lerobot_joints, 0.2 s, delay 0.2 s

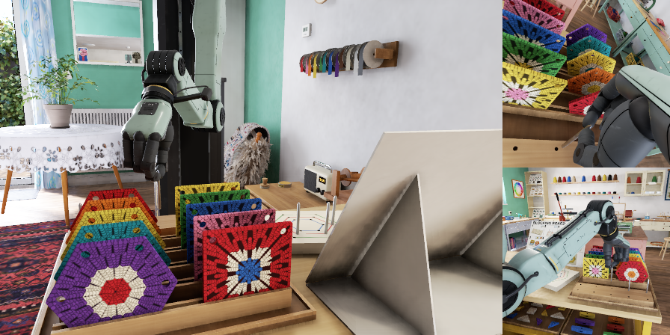R joints 39 -2 120 2 -81 -3, 460 -276 128, 1 -1 -100, 81 -59 1, 0, tips 22 44 128, 25 66 131, 8 52 85, -13 49 76. Torso joints 701. Camera 1164 -453 304, -85 48 -20, 49 87 2
{"j1.pos": 39.0, "j2.pos": -1.6, "j3.pos": 120.0, "j4.pos": 1.6, "j5.pos": -80.8, "j6.pos": -2.6, "grip.pos": 0, "thumb_x.pos": 22.2, "thumb_y.pos": 44.1, "thumb_z.pos": 128.5, "index_x.pos": 24.7, "index_y.pos": 66.1, "index_z.pos": 130.9, "middle_x.pos": 8.4, "middle_y.pos": 52.3, "middle_z.pos": 84.9, "ring_x.pos": -13.3, "ring_y.pos": 48.5, "ring_z.pos": 75.9, "t1.pos": 700.8}

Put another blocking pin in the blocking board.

{"j1.pos": 30.1, "j2.pos": -1.5, "j3.pos": 124.3, "j4.pos": -1.3, "j5.pos": -85.4, "j6.pos": 1.5, "grip.pos": 0, "thumb_x.pos": 22.4, "thumb_y.pos": 45.9, "thumb_z.pos": 128.5, "index_x.pos": 24.7, "index_y.pos": 64.8, "index_z.pos": 130.3, "middle_x.pos": 8.4, "middle_y.pos": 52.3, "middle_z.pos": 84.8, "ring_x.pos": -13.3, "ring_y.pos": 48.5, "ring_z.pos": 75.8, "t1.pos": 700.8}
